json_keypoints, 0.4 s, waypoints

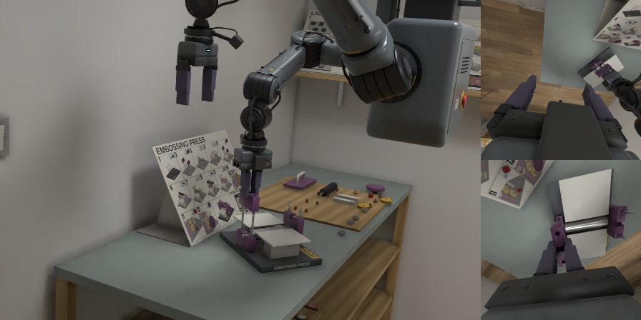R 393 74 1027, 1 -1 -100, -58 -82 0, 19. L 432 315 1300, 0 0 -100, 0 -100 0, 94. Base. Camera -241 1388 1459, 44 -87 -23, -88 -47 8
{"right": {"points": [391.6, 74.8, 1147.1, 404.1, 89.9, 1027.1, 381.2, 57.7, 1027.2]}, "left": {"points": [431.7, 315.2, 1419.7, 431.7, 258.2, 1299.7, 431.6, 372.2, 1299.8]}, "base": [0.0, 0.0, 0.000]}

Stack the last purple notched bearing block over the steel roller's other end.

{"right": {"points": [391.6, 74.8, 1139.3, 398.5, 81.9, 1019.3, 386.9, 65.6, 1019.3]}, "base": [0.0, 0.2, 0.000]}
